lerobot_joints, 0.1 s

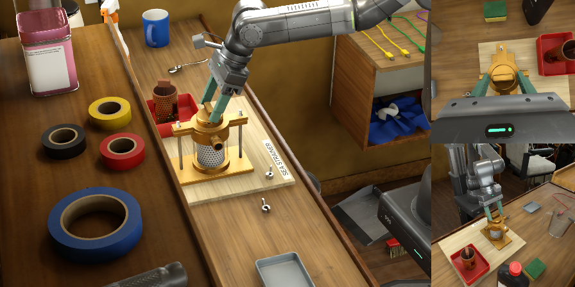R joints 22 22 76 8 58 -19, 560 -246 1078, 41 -4 -91, -10 -99 0, 62. Torso joints 396. Base. Camera 1020 999 1959, -28 -75 -59, -93 37 -3
{"j1.pos": 22.2, "j2.pos": 22.5, "j3.pos": 75.9, "j4.pos": 7.9, "j5.pos": 58.0, "j6.pos": -19.1, "grip.pos": 56, "t1.pos": 395.7, "forward.pos": 0.0, "left.pos": 0.0, "turn_left.pos": 0.0}

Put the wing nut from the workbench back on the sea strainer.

{"j1.pos": 22.3, "j2.pos": 22.1, "j3.pos": 75.8, "j4.pos": 7.8, "j5.pos": 58.5, "j6.pos": -19.2, "grip.pos": 56, "t1.pos": 395.8, "forward.pos": 0.0, "left.pos": 0.2, "turn_left.pos": 0.0}
